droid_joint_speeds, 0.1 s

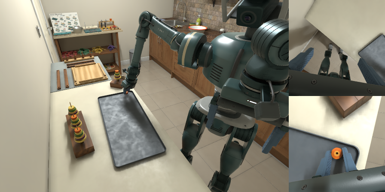R joints 27 115 -97 112 -137 28 133, 95 -634 36, -2 -38 -93, -100 6 0, 27. L joints 122 21 -100 80 -61 97 -122, 474 81 403, 0 0 -100, 0 -100 0, 110. Torso joints 494. Base. Camera 807 68 690, -65 -49 -57, -60 80 0

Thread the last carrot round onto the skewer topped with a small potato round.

[-0.08, 0.25, 0.48, 0.17, 0.46, 0.37, -0.29, 0.78, 0.00, 0.00, 0.00, 0.01, 0.00, 0.00, 0.01, 0.00, 0.000, 0.000, 0.000, 0.00]
